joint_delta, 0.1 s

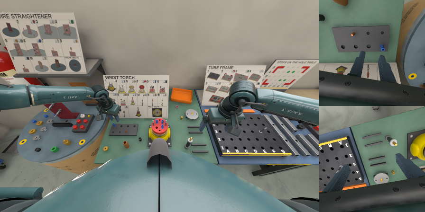R joints 70 65 -80 130 -103 88 -116, 342 -242 221, 1 0 -100, 1 100 0, 104. L joints 86 47 -117 91 -93 60 -149, 470 267 109, 0 -1 -100, 26 97 -1, 31. Torso joints 495. Base. Head 0 49. Camera 107 0 640, 66 0 -75, 0 -100 0

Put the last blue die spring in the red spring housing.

R500500500500500500499500 L466506500446503469446500 B500500500 E500500
